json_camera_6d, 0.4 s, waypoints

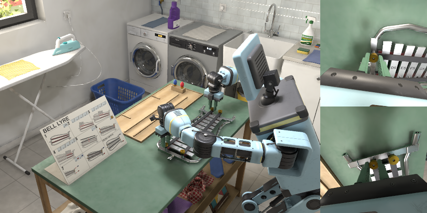R 332 9 2086, 1 86 51, 78 31 -55, 24. L 31 199 1768, 0 86 51, 72 -35 59, 24. Base. Camera 1145, 0 -86 -51
{"right": {"position": [0.332, 0.009, 2.086], "rotation": [0.630, -0.403, 0.663, 0.776, 0.315, -0.546], "gripper": 0.024}, "left": {"position": [0.031, 0.199, 1.768], "rotation": [-0.690, -0.371, 0.622, 0.724, -0.354, 0.592], "gripper": 0.024}, "base": [0.000, 0.000, 0.000]}

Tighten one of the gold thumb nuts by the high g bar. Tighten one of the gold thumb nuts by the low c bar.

{"right": {"position": [0.331, 0.009, 2.085], "rotation": [1.000, -0.001, -0.017, -0.014, 0.512, -0.859], "gripper": 0.018}, "left": {"position": [0.031, 0.197, 1.769], "rotation": [0.140, -0.513, 0.847, 0.990, 0.071, -0.121], "gripper": 0.018}, "base": [0.000, 0.000, 0.000]}
